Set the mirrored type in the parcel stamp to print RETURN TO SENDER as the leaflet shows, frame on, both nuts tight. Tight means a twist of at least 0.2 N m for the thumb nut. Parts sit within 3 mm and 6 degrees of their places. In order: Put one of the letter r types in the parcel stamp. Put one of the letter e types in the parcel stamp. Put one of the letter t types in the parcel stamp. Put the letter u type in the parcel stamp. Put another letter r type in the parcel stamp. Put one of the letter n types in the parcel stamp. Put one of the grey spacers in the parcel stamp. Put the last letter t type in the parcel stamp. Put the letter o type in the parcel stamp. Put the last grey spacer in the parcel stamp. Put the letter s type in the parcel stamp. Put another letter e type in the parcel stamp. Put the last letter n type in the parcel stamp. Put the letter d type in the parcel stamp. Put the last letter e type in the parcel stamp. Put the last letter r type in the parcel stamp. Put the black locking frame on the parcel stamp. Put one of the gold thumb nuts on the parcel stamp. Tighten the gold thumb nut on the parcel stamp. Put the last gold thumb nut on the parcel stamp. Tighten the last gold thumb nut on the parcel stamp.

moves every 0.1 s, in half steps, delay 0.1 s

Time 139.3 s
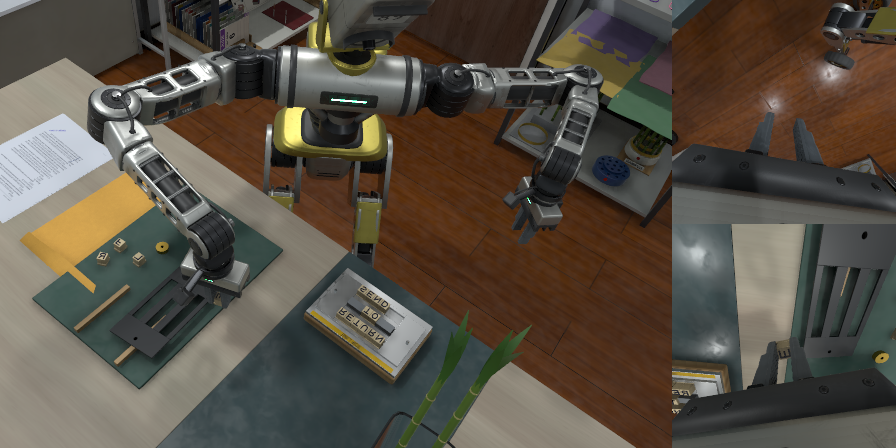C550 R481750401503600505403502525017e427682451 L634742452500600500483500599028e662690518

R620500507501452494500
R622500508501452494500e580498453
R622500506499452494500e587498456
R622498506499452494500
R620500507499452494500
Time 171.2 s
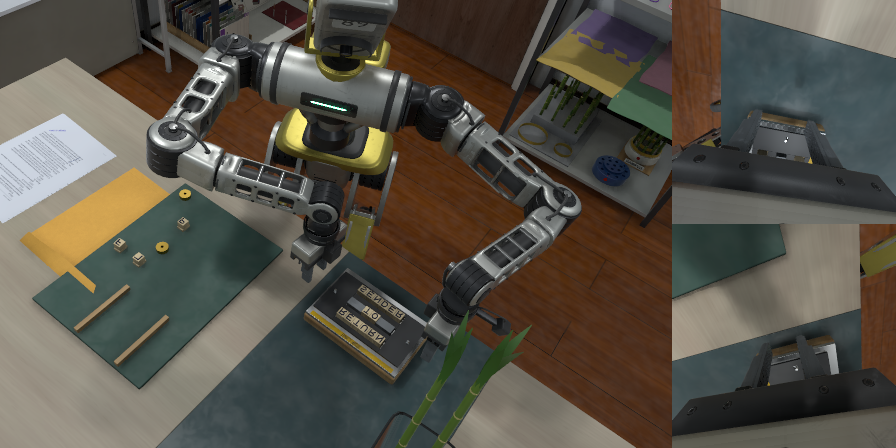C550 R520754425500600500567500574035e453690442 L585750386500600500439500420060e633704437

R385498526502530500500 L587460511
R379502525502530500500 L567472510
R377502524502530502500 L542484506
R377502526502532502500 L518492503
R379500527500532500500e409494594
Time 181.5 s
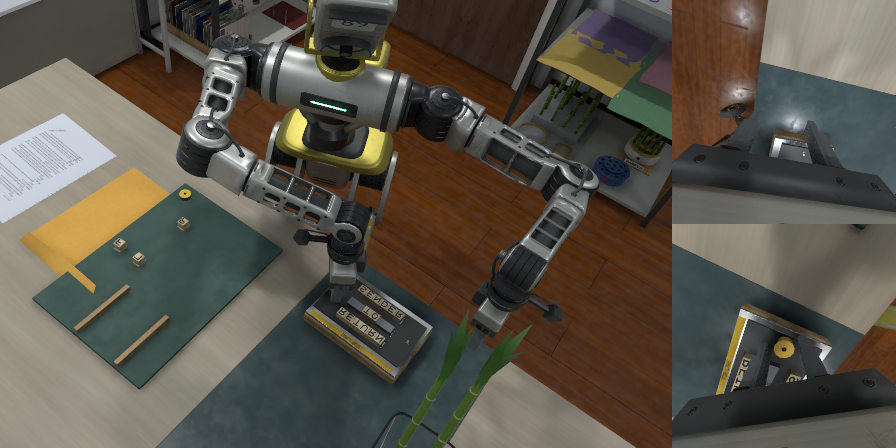C550 R534757417500600500499500600035e467686440 L602742389500600500439500420060e642698448

R500500500500496500500
R500500500500458500500
R498500500500412500500
R498500500500388500500
R500500502500384500500
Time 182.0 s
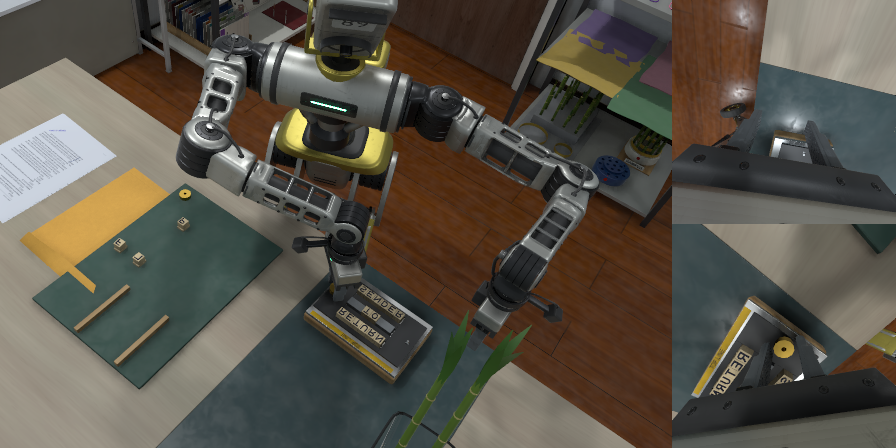C550 R534757417500600500467500594034e467687440 L602742389500600500439500420060e642698448

R500500502500384500500
R500500500500382500500
R500502498500382500500
R500502500500382500500
R500500500500382500500
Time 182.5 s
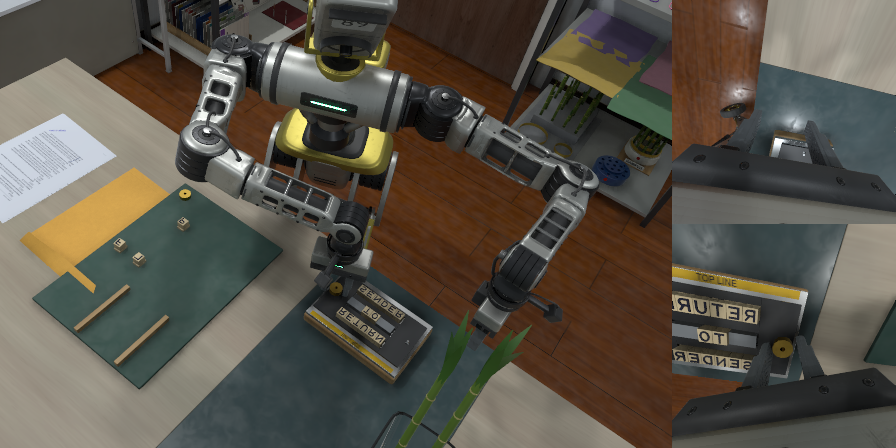C550 R534757417500600500401500513034e467689440 L602742389500600500439500420060e642698448

R500498500500384500500
R502500500498384500500
R502500500498382500500
R500500500500382500500
R498500500502382500500
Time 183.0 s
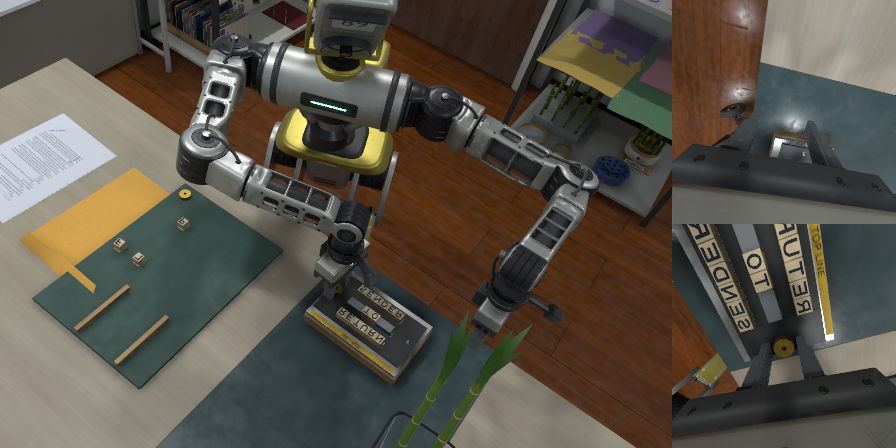C550 R534757418500600500444500417034e466691440 L602742389500600500439500420060e642698448

R498500500500384500500
R500500500500384500500
R502500500500382500500
R502500500500382500500
R500500500500382500500
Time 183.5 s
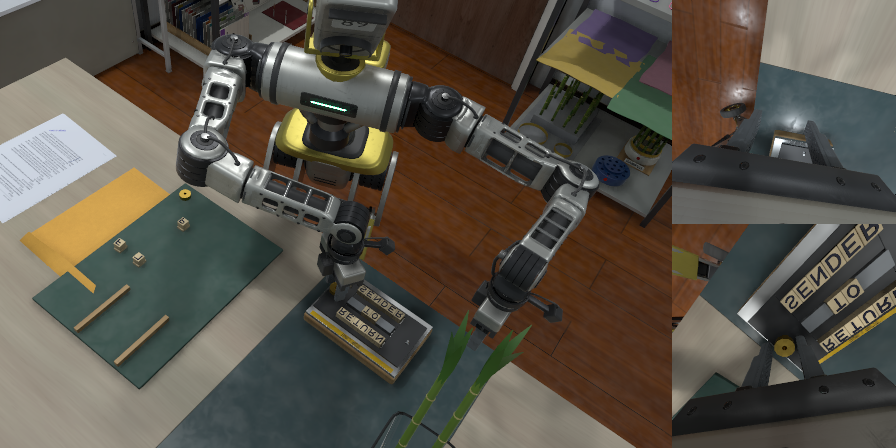C550 R534757418500600500549500413034e466692440 L602742389500600500439500420060e642698448

R500500500500382500500
R500500500500384500500
R500500500500384500500
R500500500500382500500
R500500500500382500500
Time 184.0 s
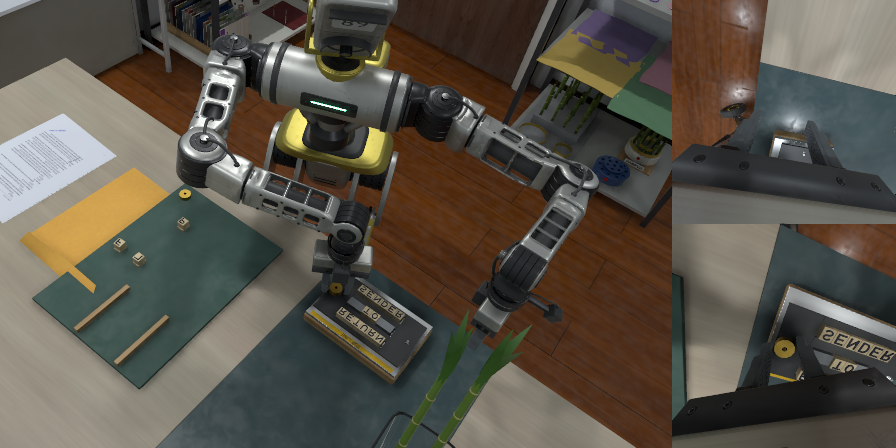C550 R534757418500600500600500504034e466693440 L602742389500600500439500420060e642698448

R500500500500382500500
R500500500500386500500
R500500500500422500500
hold
R500500500500494500500
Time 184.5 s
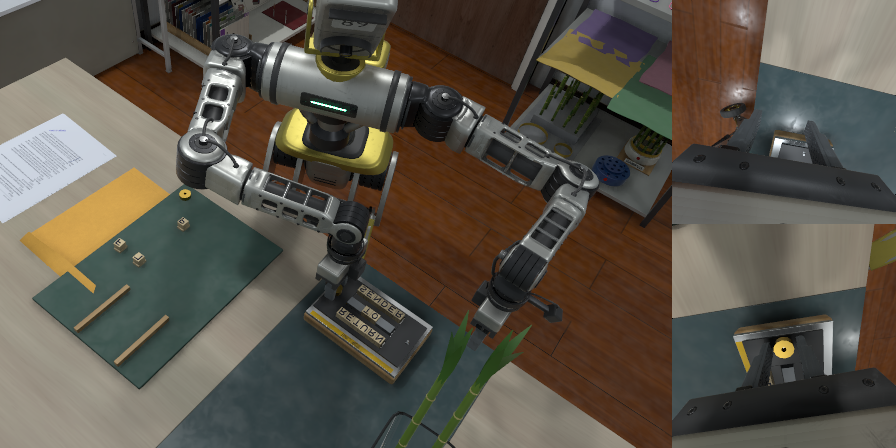C550 R534757418500600500551500586034e466694440 L602742389500600500439500420060e642698448

hold
hold
R500500500500502500486
hold
R500500500
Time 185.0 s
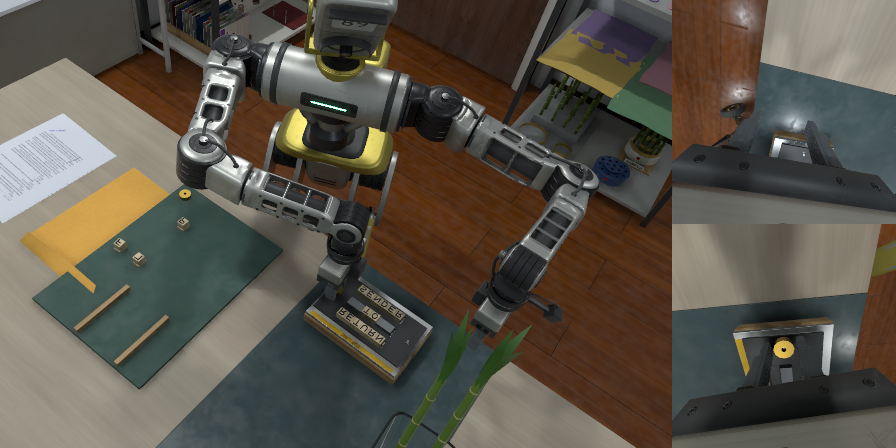C550 R534757418500600500549500587026e466694440 L602742389500600500439500420060e642698448

hold
R500500500500502500500
R500500500500540500500
R500500500500586500500
R500500500500610500500
R500500500500618500500
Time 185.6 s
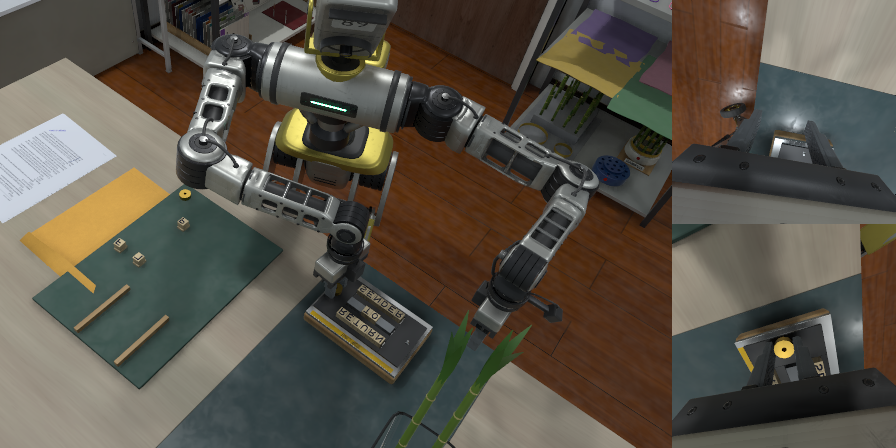C550 R534757418500600500574500568026e466694440 L602742389500600500439500420060e642698448

R500500500500618500500
R498500500500618500500
R498500500500618500500e500492500
R498500500502618500500
R498500500502618500500
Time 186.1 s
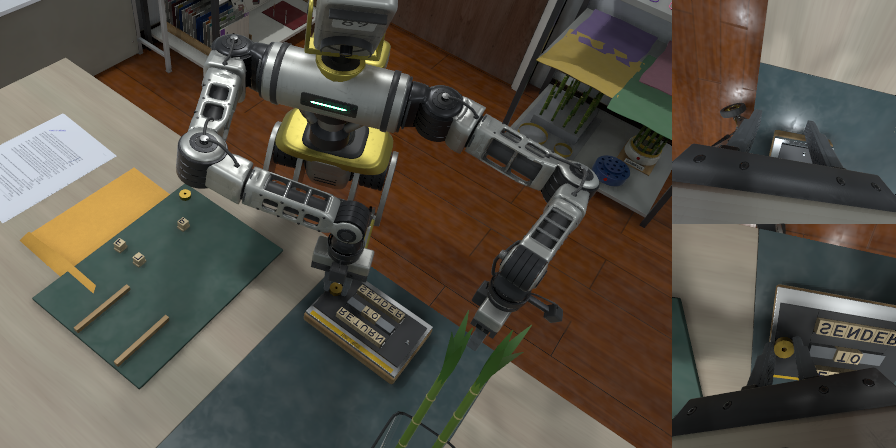C550 R535757418500600500594499465026e466693440 L602742389500600500439500420060e642698448

R498500500500618500500
R496500499500618502500
R496500499500618502500
R498500500500618500500
R500500500500618500500
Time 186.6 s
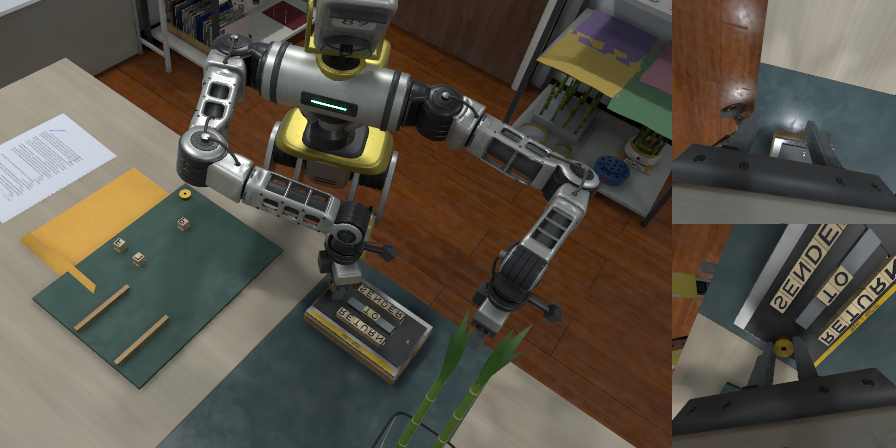C550 R534757417500600500510500400025e466692440 L602742389500600500439500420060e642698448

R500500500500618500500e502490500
R500500500500616500500
R500500500500616500500
R500500500500618500500
R498500500500618500500
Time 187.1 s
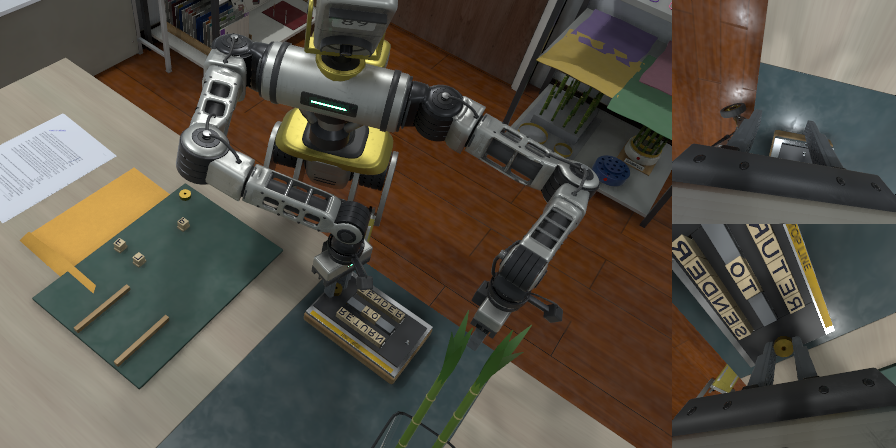C550 R534757418500600500416500446024e467690440 L602742389500600500439500420060e642698448

R498500500500618500500
R498500500500618500500
R498500500500618500500
R498500500500618500500
R498500500500618500500
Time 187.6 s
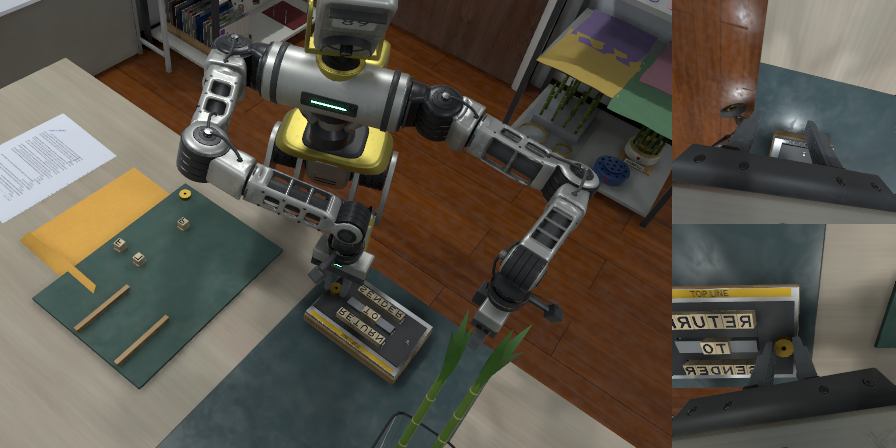C550 R535757418500600500414500552024e467689440 L602742389500600500439500420060e643698448

R498500500500618500500e504486501
R496500499500614500500
R496500499500578500500
R496500499500532500500
hold
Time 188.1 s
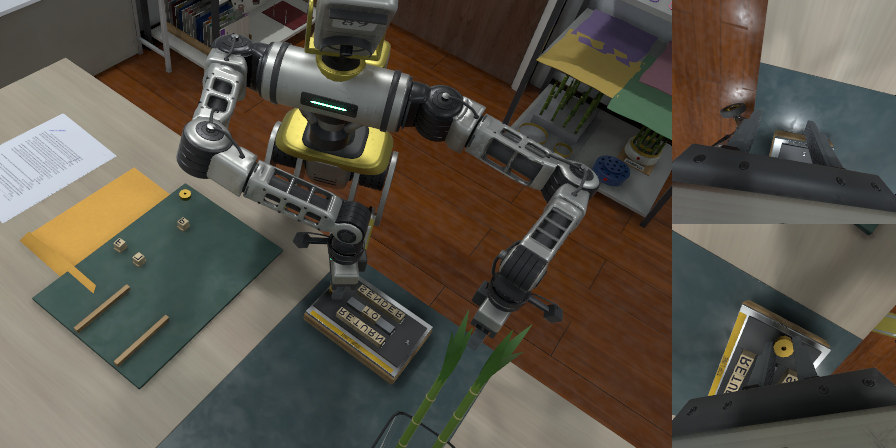C550 R535757417501600500496500600024e467687440 L602742389500600500439500420060e642698448

hold
R500500500500500500500
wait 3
R500500500500500500515
R500500500500500500510
hold
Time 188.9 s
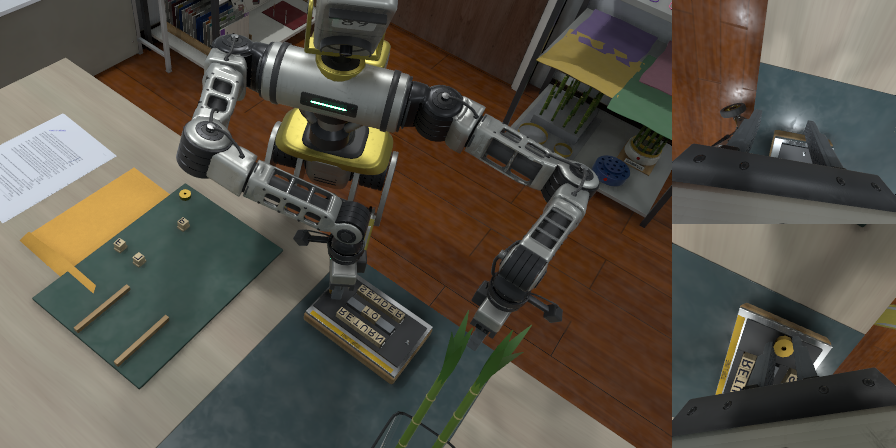C550 R535757417501600500500500600026e467687440 L602742389500600500439500420060e642698448

hold
R500500500500488500500
R498500502500446502500
R496500501500404502500
R498500500502386500500
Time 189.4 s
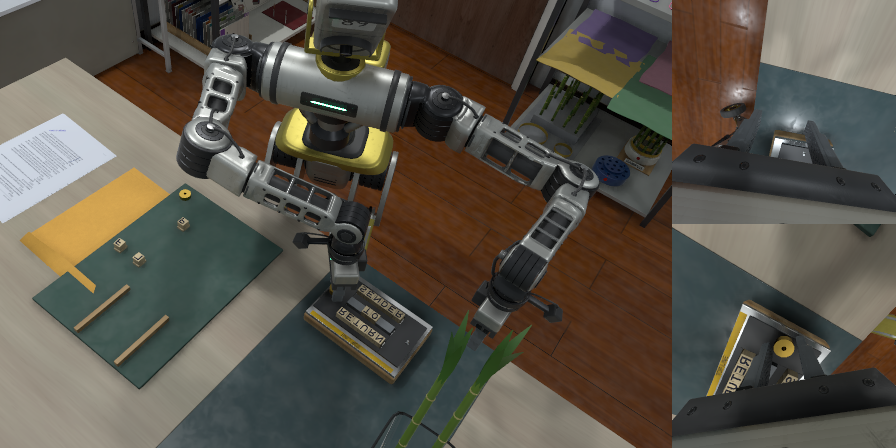C550 R534757418500600500482501598034e467687440 L602742389500600500439500420060e642698448

R500500500502382500500
R502500500500382500500
R500500500498382500500
R500500500500382500500
R500500500500382500500
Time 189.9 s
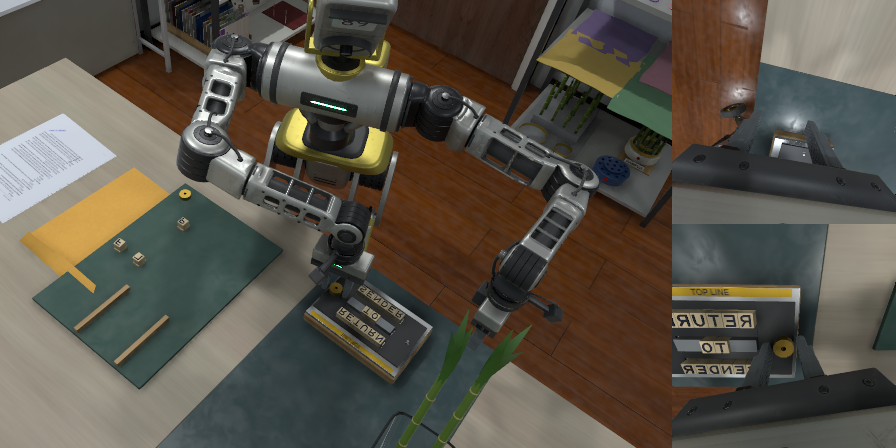C550 R534757418500600500404500529034e467689440 L602742389500600500439500420060e642698448

R500500500500382500500
R500500500500384500500
R500500500500384500500
R500500500500382500500
R500500500500382500500
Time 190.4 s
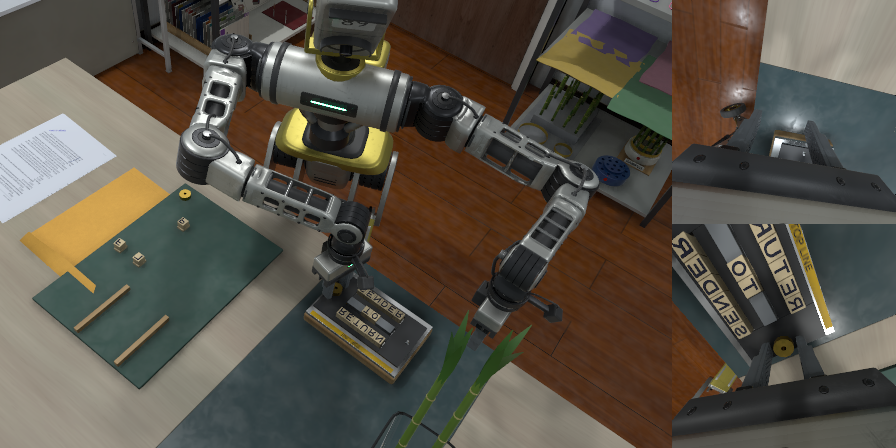C550 R534757418500600500431500428034e467691440 L602742389500600500439500420060e642698448

R500500500500382500500
R500500500500382500500
R500502500500382500500
R500502500500384500500
R500500500500384500500
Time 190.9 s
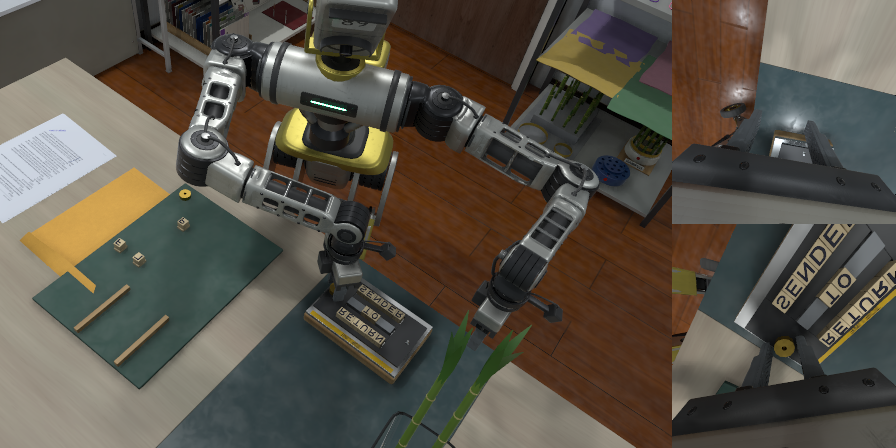C550 R534757418500600500535500406034e466692440 L602742389500600500439500420060e642698448

R500498500500382500500
R500500500500382500500
R500500500500382500500
R500500500500382500500
R500500500500384502500
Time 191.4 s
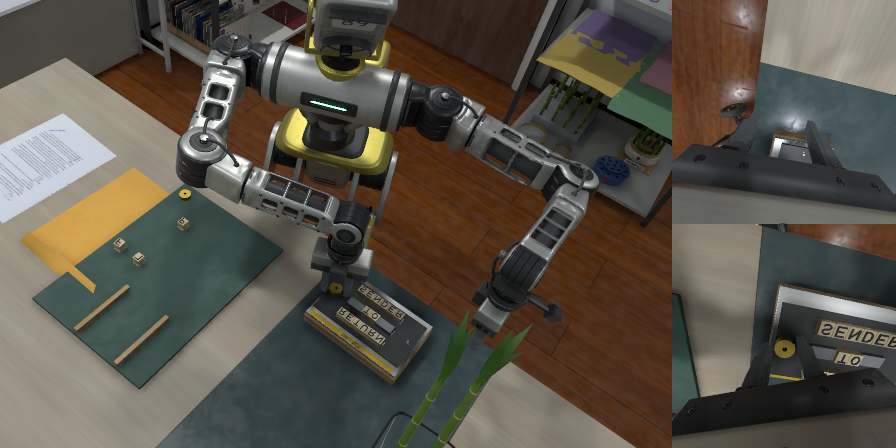C550 R534757418501600500599499489034e466693440 L602742389500600500439500420060e642698448

R500500500500384502500
R500500500500382500500
R500500500500394500500
R500500500500436500500
R500500500
